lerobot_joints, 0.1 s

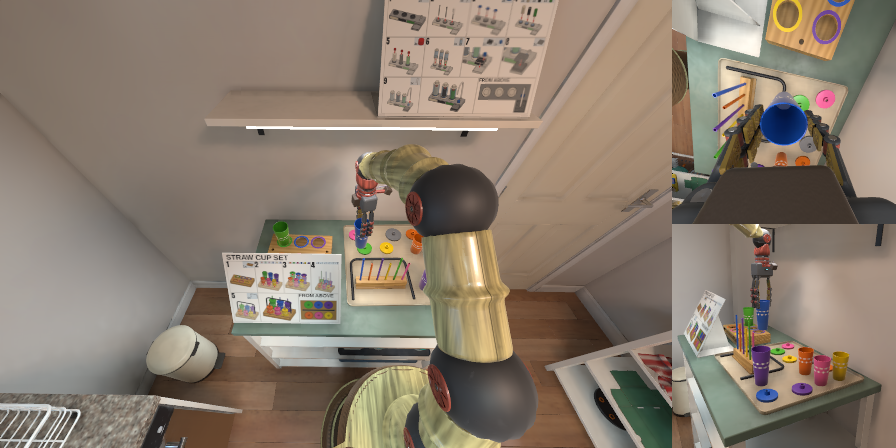R joints -8 17 26 78 -1 59 -97, 649 90 248, -1 -1 -100, 96 27 -1, 64. Torso joints 280. Base. Camera 57 193 920, 67 0 -75, 1 -100 0
{"j1.pos": -8.4, "j2.pos": 16.8, "j3.pos": 26.3, "j4.pos": 78.4, "j5.pos": -0.6, "j6.pos": 58.8, "j7.pos": -97.0, "grip.pos": 49, "t1.pos": 280.2, "forward.pos": 0.0, "left.pos": 0.0, "turn_left.pos": 0.0}

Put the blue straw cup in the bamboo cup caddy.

{"j1.pos": -13.3, "j2.pos": 20.2, "j3.pos": 25.2, "j4.pos": 74.9, "j5.pos": -0.2, "j6.pos": 59.5, "j7.pos": -88.1, "grip.pos": 43, "t1.pos": 280.1, "forward.pos": 0.1, "left.pos": 0.2, "turn_left.pos": 0.0}
